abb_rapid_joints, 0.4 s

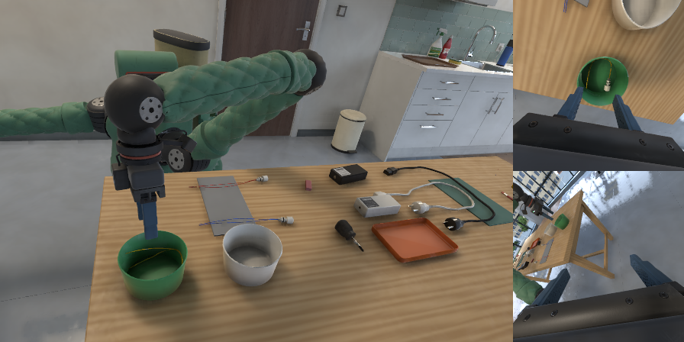R joints 79 40 -31 115 -71 81 28, 625 -101 151, 14 84 -52, 82 -39 -42, 110. L joints 11 138 -2 105 -51 85 159, 553 590 122, 7 14 -99, 49 86 16, 55. Torso joints 174. Camera 831 936 512, -76 -40 -52, -54 83 14
T_ROB_R: MoveAbsJ [78.8,40.1,-30.8,115.2,-70.6,81.3,28.0], vmax, fine, tool0;
T_ROB_R: g_MoveTo 110.0;
T_ROB_L: MoveAbsJ [10.7,137.7,-2.4,105.2,-50.9,84.6,159.4], vmax, fine, tool0;
T_ROB_L: g_MoveTo 54.6;
Set_torso [174.5];

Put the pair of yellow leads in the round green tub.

T_ROB_L: MoveAbsJ [19.8,134.0,-0.5,111.2,-63.1,80.7,159.1], vmax, fine, tool0;
T_ROB_L: g_MoveTo 78.6;
